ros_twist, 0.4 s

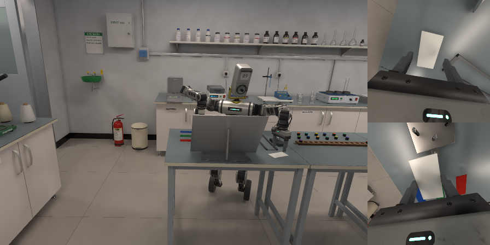R 440 -210 96, 0 0 -100, 95 32 0, 59. L 596 353 59, 0 0 -100, -75 -66 0, 76. Base. Camera 2043 229 605, -90 -32 -29, -35 94 3

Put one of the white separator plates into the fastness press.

right_twist: {linear: {x: -0.027, y: 0.220, z: 0.002}, angular: {x: 0.00, y: 0.00, z: 0.03}}
right_gripper: {position: 0.050}
left_twist: {linear: {x: 0.000, y: 0.000, z: 0.000}, angular: {x: 0.00, y: 0.00, z: 0.00}}
left_gripper: {position: 0.076}
cmd_vel: {linear: {x: 0.000, y: 0.000}, angular: {z: 0.000}}
